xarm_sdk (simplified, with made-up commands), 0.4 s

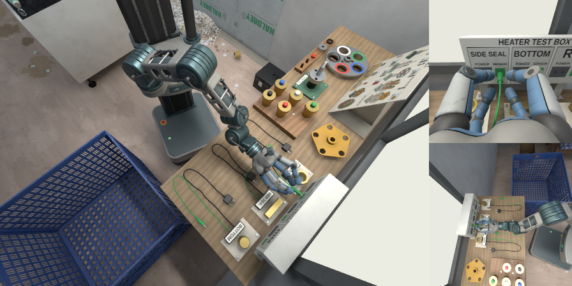R 781 203 133, 93 34 -12, 16 -69 -71, 38, tips 0 -29 157, 29 0 157, 0 28 158, -28 0 158. Base. Camera 798 -79 834, -36 14 -92, 41 91 -2
arm.set_servo_cartesian([780.9, 202.9, 133.4, -99.4, -44.3, -63.7])
arm.set_gripper_position(200)
arm.move_thumb(0.0, -28.8, 157.3)
arm.move_index(28.5, 0.0, 157.2)
arm.move_middle(0.0, 28.0, 158.0)
arm.move_ring(-28.1, 0.0, 157.7)
base.move(0.0, 0.0, 0.0)

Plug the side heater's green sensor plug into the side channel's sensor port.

arm.set_servo_cartesian([779.9, 202.3, 130.0, -93.0, -44.9, -67.8])
arm.set_gripper_position(199)
arm.move_index(29.1, 0.0, 157.8)
arm.move_middle(0.0, 27.2, 157.4)
arm.move_ring(-28.2, 0.0, 157.6)
base.move(0.2, 0.0, 0.0)
